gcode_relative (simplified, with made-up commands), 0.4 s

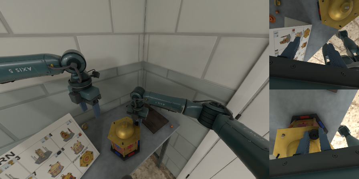R 486 -46 153, 0 0 -100, -47 -88 0, 23. L 414 158 333, 0 1 -100, -52 -85 -1, 68. Base. Camera 119 -6 618, 85 -6 -53, -7 -100 0

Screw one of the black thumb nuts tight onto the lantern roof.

T1 G91 G1 X-0.4 Y-4.1 Z21.9 A0.0 B0.0 C-0.9 S37.9
T2 G91 G1 X4.7 Y38.1 Z28.4 A0.0 B0.0 C11.1 S60.9
